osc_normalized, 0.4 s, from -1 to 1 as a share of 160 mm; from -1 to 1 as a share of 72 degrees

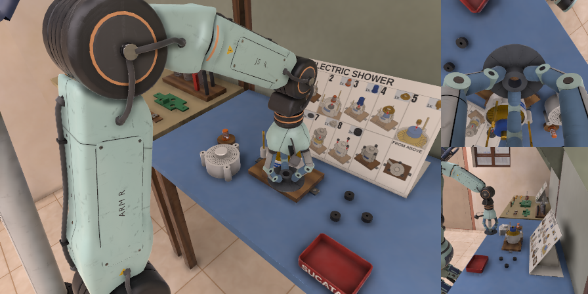R 380 -62 167, 0 1 -100, -12 99 1, 26, tips 0 -21 146, 18 11 146, -18 10 146. Camera -94 -310 658, 58 55 -60, 62 -77 -11

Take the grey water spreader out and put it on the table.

[-0.129, -0.072, -0.556, 0.000, 0.000, 0.000, 0.84, 0.000, 0.000, 0.000, 0.000, 0.000, 0.000, 0.000, 0.000, 0.000]
